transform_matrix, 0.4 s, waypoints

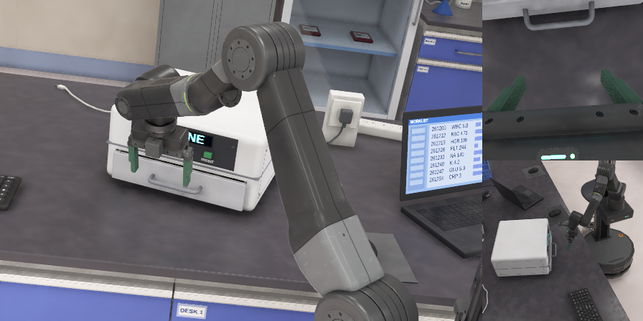R 407 -548 131, -7 -25 -96, -95 30 -1, 110. Camera 359 907 859, -8 -90 -42, -99 2 14
matrix: -0.288 -0.955 -0.072 0.407 -0.921 0.297 -0.253 -0.548 0.263 -0.007 -0.965 0.131; gripper: 0.110

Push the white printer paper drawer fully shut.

done
